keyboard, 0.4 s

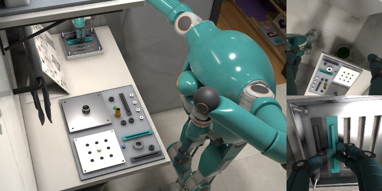R -239 1319 1588, 1 100 0, 33 0 -95, 2, tips 0 -9 145, 12 11 147, -12 9 146. L 222 1030 728, 1 100 0, -76 1 -65, 126, tips 0 75 145, 12 -74 147, -12 -74 147. Base. Camera 1350, 5 74 68, 100 -6 0

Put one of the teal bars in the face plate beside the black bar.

R> z2 thumb 0 -11 5 index 0 11 4 middle 0 9 3
